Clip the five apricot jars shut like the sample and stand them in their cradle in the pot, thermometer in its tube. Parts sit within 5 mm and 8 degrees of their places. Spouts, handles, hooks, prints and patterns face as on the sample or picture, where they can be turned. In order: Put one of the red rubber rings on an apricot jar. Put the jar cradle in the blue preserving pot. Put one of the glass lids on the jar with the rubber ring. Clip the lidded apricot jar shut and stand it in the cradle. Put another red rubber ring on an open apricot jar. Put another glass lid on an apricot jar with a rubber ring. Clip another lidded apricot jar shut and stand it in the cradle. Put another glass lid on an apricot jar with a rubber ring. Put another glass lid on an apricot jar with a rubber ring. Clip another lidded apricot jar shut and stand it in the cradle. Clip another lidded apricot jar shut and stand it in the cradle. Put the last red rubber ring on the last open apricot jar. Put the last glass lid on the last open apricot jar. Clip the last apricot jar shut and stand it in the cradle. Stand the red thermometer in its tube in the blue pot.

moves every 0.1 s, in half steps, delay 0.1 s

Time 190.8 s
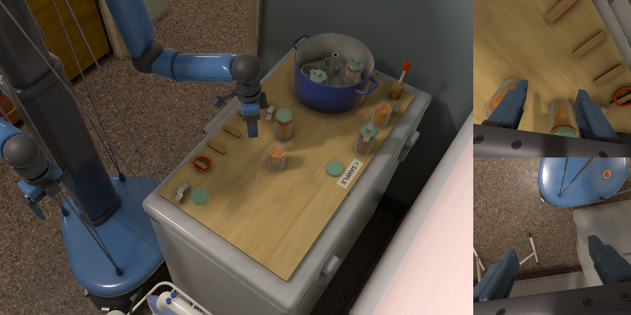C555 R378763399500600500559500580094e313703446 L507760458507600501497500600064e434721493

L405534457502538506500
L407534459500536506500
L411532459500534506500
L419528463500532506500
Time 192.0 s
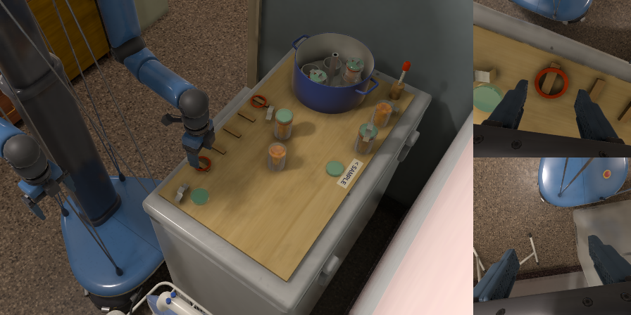C555 R378763399500600500559500580094e313703446 L472773442500600500545500589064e420722503

L500538502
L500536502
L500530500
L500520500
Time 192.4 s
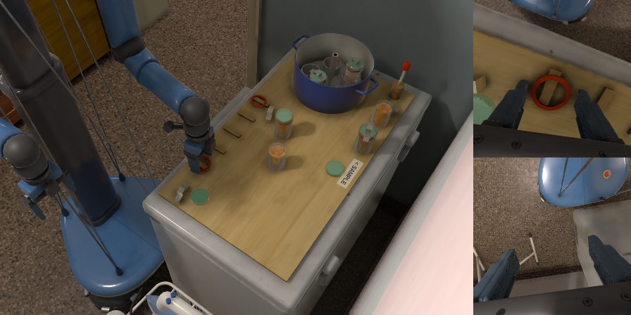C555 R378763399500600500559500580094e313703446 L471781442500600500545500589064e420722503

L500508500
hold
hold
L500500500500500500477
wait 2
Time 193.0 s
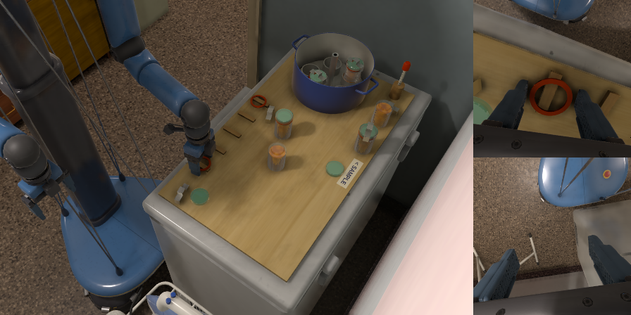C555 R378763399500600500559500580094e313703446 L471783442500600500545500589064e420722503

hold
hold
hold
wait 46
L502482500
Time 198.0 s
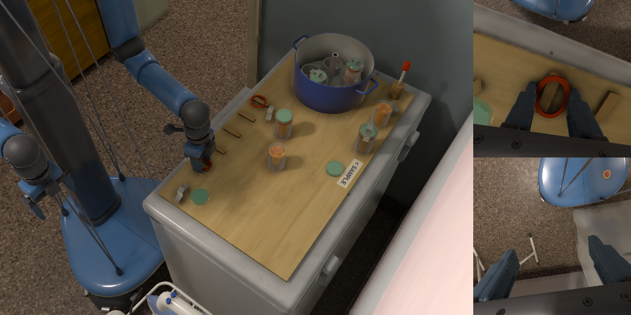C555 R378763399500600500559500580094e313703446 L472783442500600500545500589041e420722503

L510462500
L536448499
L562442498
L582446497
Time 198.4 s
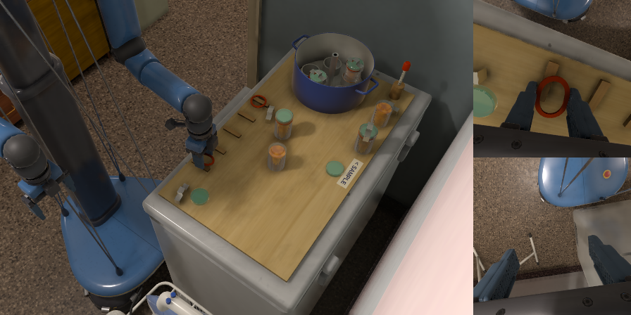C555 R378763399500600500559500580094e313703446 L475776442500600500545500589041e421722501

L592454499
L596456499
L596454499
L594456499
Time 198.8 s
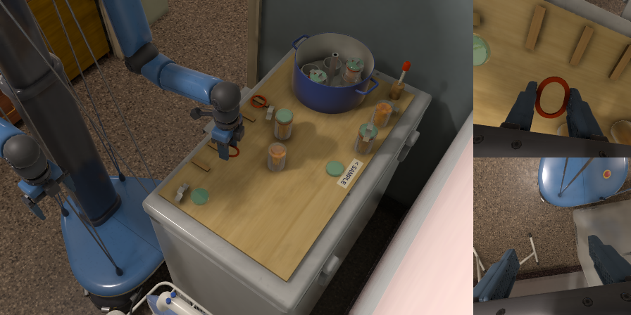C555 R378763399500600500559500580094e313703446 L494765442500600500545500589041e433721491

L596460499
L596474499
L592490499
L572504498
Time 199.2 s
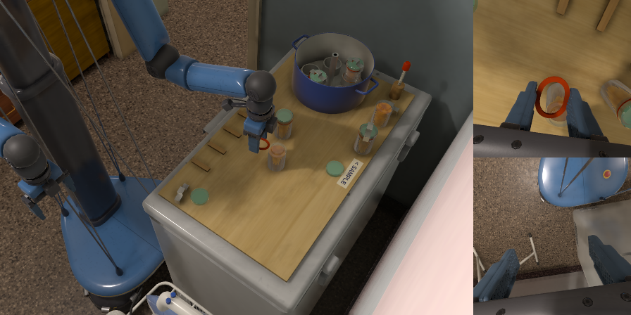C555 R378763399500600500559500580094e313702446 L516757441500600500545500589041e450716483

L546510500
L520508501
L504502500
hold
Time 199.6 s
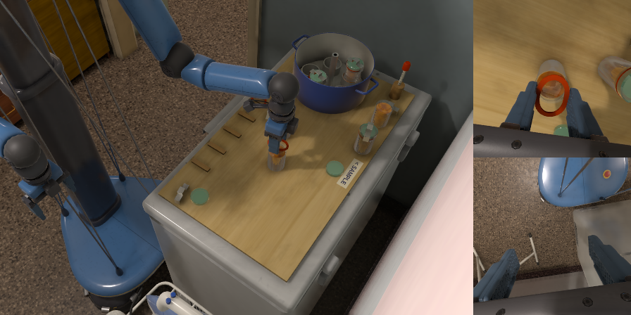C555 R378763399500600500559500580094e313702446 L527759441500600500545500589041e458713480

hold
L500508500
L500516500
L500516500
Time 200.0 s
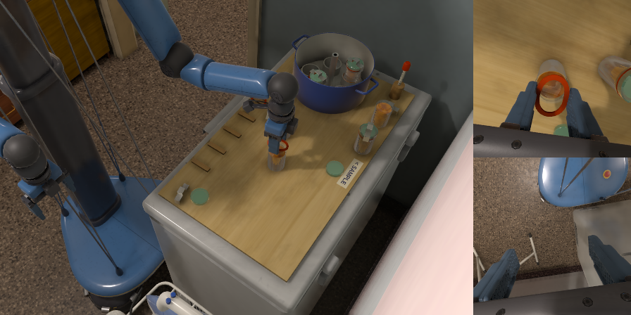C555 R378763399500600500559500580094e313703446 L527759441500600500545500589041e458713480

L500512500
L498508500
hold
hold
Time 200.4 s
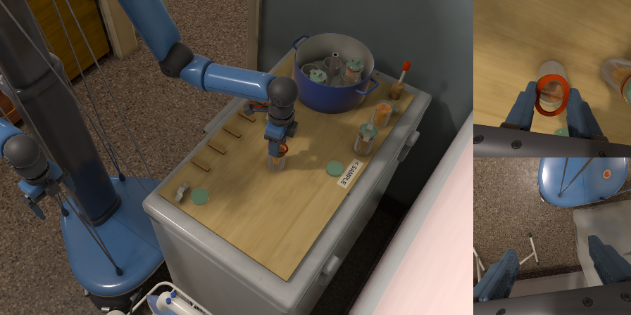C555 R378763399500600500559500580094e313703446 L527762441500600500545500589041e457713480

hold
L500500500500500500523
hold
hold
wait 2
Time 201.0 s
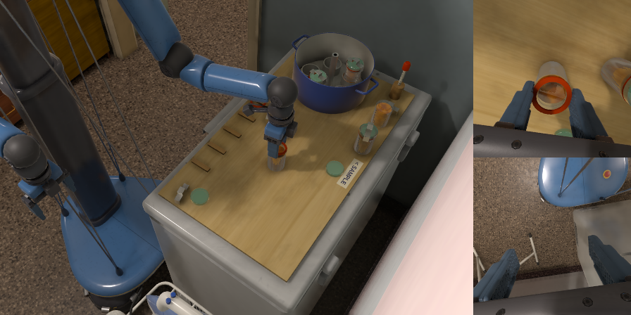C555 R378763399500600500559500580094e313703446 L527762441500600500545500589056e457713480

hold
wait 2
L496484498
L488470494
L468470485
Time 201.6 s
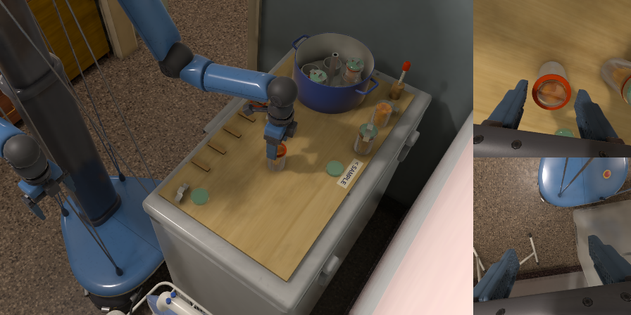C555 R378763399500600500559500580094e313703446 L526761441500600500545500589064e457713480

L447478474
L429490466
L417502459
L415516459
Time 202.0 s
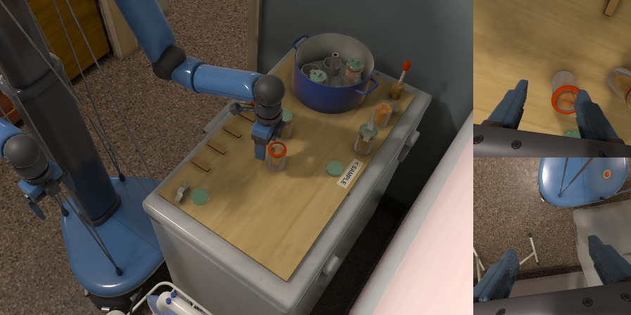C555 R378763399500600500559500580094e313703446 L516756436500600500545500589064e451715480

L417524459
L417530459
L417532459
L419532459
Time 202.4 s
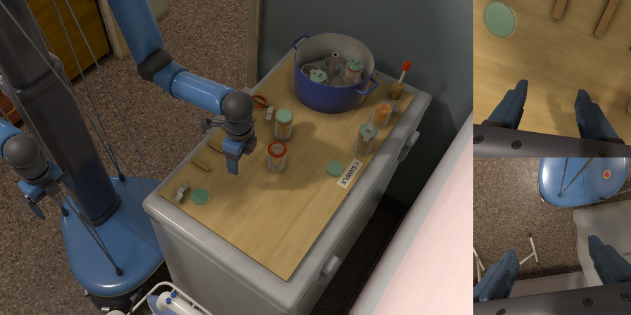C555 R378763399500600500559500580094e313703446 L497761427500600500545499589064e441718481

L419532459
L421532461
L427528466
L445522474
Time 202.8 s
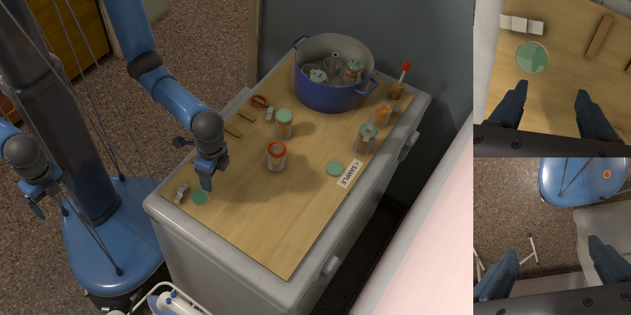C555 R378763399500600500559500580094e313703446 L480768418501600500545499589064e434720483

L465514483
L484506491
hold
L500500500
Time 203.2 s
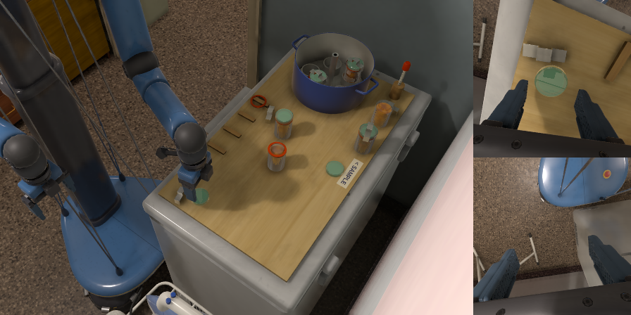C555 R378763399500600500559500580094e313703446 L471772414500600500545500589064e432720483

hold
L500502500
L500516500
L500532500
L500540500
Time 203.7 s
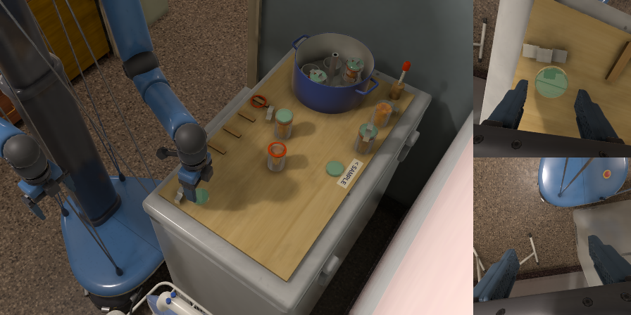C555 R378763399500600500559500580094e313703446 L471773414500600500545500589064e432720483

L500538500
L500530500
L500520500
L500510500
